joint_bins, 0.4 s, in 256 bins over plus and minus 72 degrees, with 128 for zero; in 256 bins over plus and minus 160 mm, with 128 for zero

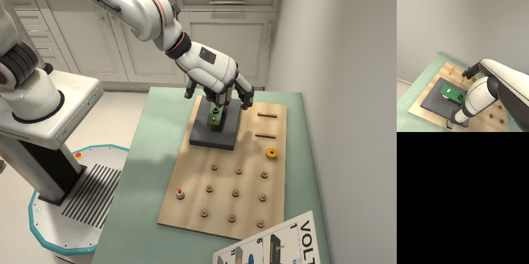R joints -5 9 110 8 29 -18, 659 104 130, -2 11 -99, 99 11 0, 136, tips 22 -15 175, 33 144 179, 9 147 178, -14 57 93, -30 55 85. Torso joints 501. Camera 829 -446 670, -25 59 -77, 94 33 -5

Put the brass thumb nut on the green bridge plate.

127 129 127 122 127 137 213 128 142 129 128 116 129 129 116 128 128 128 128 128 128 128 128
